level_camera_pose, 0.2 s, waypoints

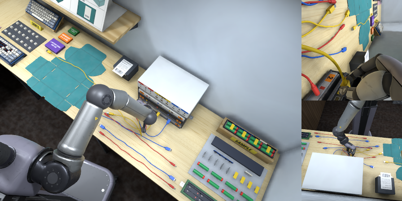R 12 1017 479, 33 83 45, -81 1 58, 2, tips 12 30 105, 13 52 106, 5 38 53, -9 36 47. Base. Camera 1130, 5 89 45, 100 -5 0
R503754370533583545419501558002t500500500i500500500m500500500r500500500 B500500500

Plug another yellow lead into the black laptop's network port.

R504761371533583545419501559000t501512496i502488496r500499501
